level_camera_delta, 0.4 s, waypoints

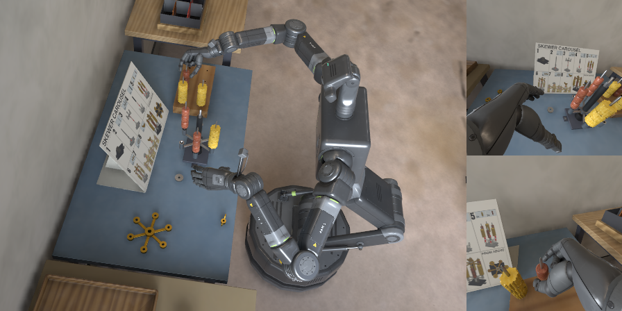R -32 1473 1471, -38 77 -52, -81 -1 59, 26, tips 15 18 124, 15 75 126, 6 44 74, -10 40 66, -21 39 59. L 83 1410 940, -4 72 69, 100 0 6, 96, tips 15 12 123, 21 -106 124, 4 -106 125, -13 -107 122, -28 -104 102. Base. Camera 1626, 9 81 58, 99 -11 0

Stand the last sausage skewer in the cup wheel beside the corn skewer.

R501501500499500499491t500506500i500492500m500500500r500500500l500500500 L500500500 B500500500
